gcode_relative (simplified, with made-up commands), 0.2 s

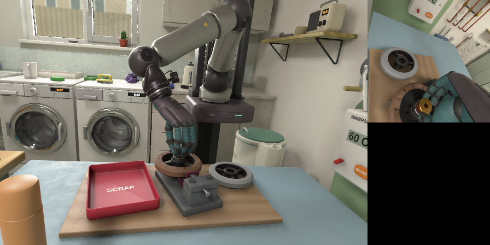R 539 -228 100, 0 -1 -100, 65 76 -1, 22, tips 15 27 124, 21 65 126, 4 62 125, -13 59 121, -28 61 109. Camera 1079 -318 330, -95 17 -28, 16 99 7

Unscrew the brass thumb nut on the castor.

G91 G1 X-1.1 Y0.1 Z-0.3 A0.1 B0.0 C22.5 S6.8
